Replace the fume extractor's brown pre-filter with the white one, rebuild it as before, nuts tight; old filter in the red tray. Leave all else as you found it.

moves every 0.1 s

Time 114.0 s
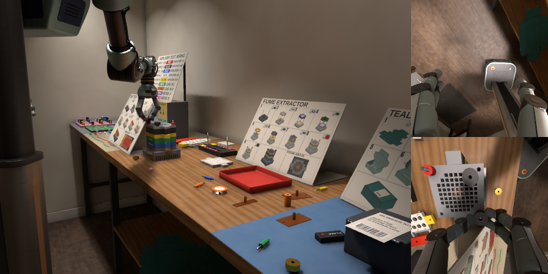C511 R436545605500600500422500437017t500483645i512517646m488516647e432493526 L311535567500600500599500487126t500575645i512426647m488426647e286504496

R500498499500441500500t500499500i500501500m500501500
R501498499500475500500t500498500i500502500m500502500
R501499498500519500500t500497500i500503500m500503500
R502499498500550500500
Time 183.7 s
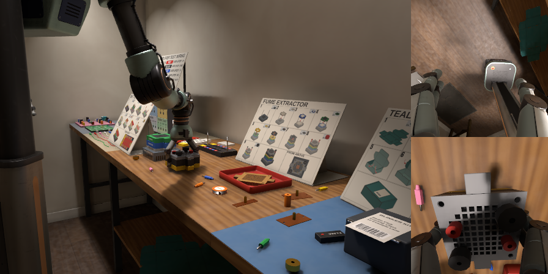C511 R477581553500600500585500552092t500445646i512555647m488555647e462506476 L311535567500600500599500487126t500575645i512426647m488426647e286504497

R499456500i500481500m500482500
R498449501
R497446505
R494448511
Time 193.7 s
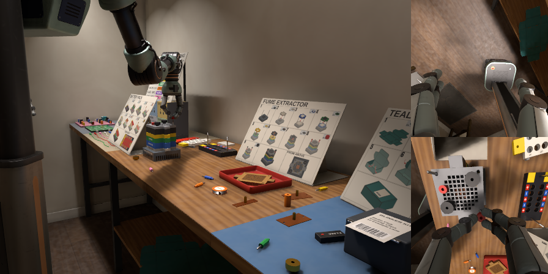C511 R464542598500600501585500553005t500489645i512511647m488510647e451496520 L311535567500600500599500487126t500575645i512426647m488426647e286504496

R500499499
hold
hold
hold
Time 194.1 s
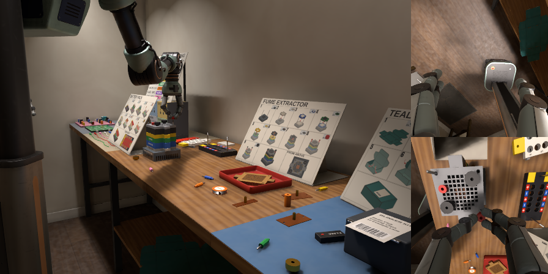C511 R464542598500600500585500553005t500489645i512511647m488510647e451496520 L311535567500600500599500487126t500575645i512426647m488426647e286504496

R500500499
R500501499
R500502499
R500502498
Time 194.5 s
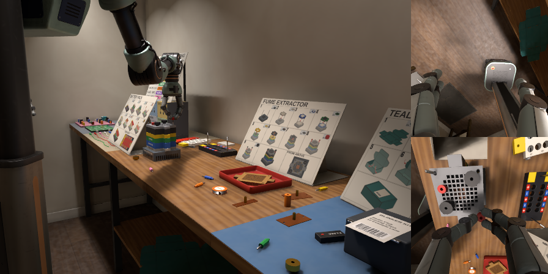C511 R464543598500600500585500553005t500489645i512511647m488510647e451496520 L311535567500600500599500487126t500575645i512426647m488426647e286504496

R500503498
hold
R500500499
hold
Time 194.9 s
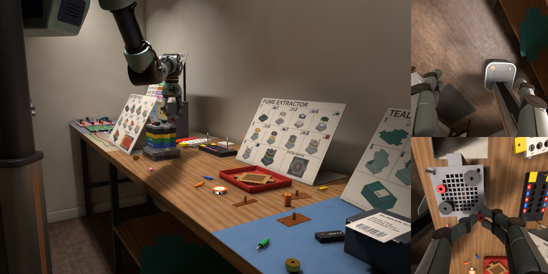C511 R464544598500600500585500553005t500489645i512511647m488510647e451496520 L311535567500600500599500487126t500575645i512426647m488426647e286504496

hold
R500504499
R500508499
R500510499
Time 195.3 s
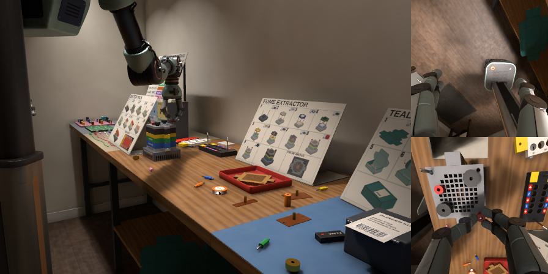C511 R464546598500600500585500553005t500489645i512511647m488510647e451496520 L311535567500600500599500487126t500575645i512426647m488426647e286504496

R500510499t500504498m500497499
R500506499t500501500i500499500m500499500
Rt500499500i500501500m500501500
Rt500498500i500503500m500502500
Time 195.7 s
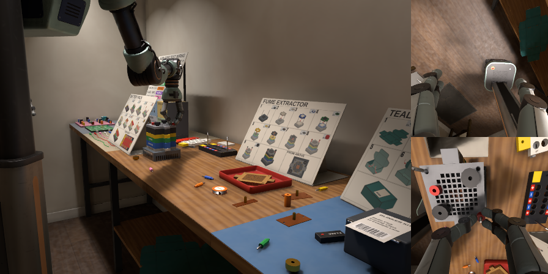C511 R464549598500600500585500553007t500487646i512512647m488511647e450496519 L311535567500600500599500487126t500575645i512426647m488426647e286504496

Rt500497500i500504500m500503500
Rt500496500i500505500m500504500
Rt500495500i500505500m500506500
Ri500503500
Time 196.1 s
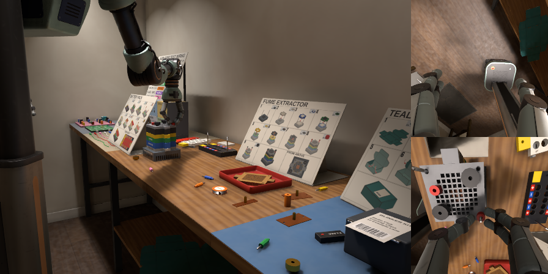C511 R464549598500600500585500553017t500483646i512517647m488516647e450496519 L311535567500600500599500487126t500575645i512426647m488426647e286504496

hold
hold
R500497499
R500487499
